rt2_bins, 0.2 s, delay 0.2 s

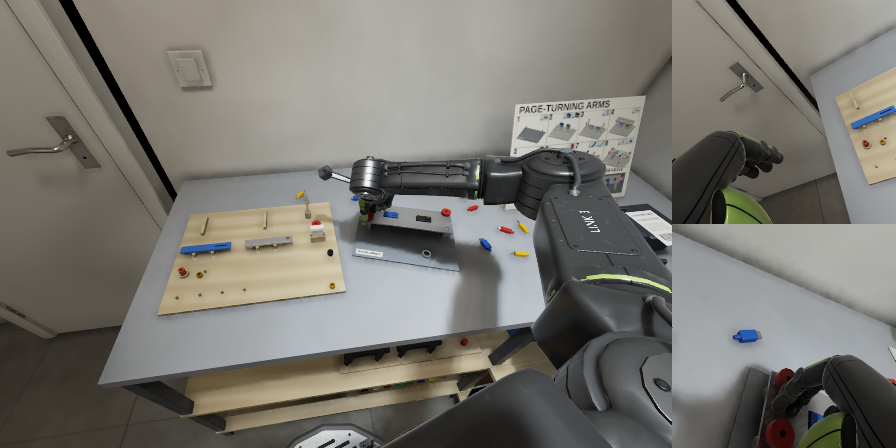R 553 -321 57, 0 1 -100, 69 -73 -1, 40, tips 15 20 125, 24 74 126, 8 77 125, -10 40 65, -22 39 59. L 378 273 376, 0 0 -100, -100 0 0, 96, tips 15 12 123, 21 -106 124, 4 -106 125, -13 -107 122, -28 -104 102. Base. Head -23 46. Camera 96 -31 571, 64 -27 -72, -39 -92 0

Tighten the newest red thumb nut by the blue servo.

0 127 127 128 128 127 169 150 128 128 128 128 128 128 128 128 128 128 128 128 128 128 128 127 127 128 128 128 128 0 128 128 128 128 128 128 128 128 128 128 128 128 128 128 128 128 128 128 128 128
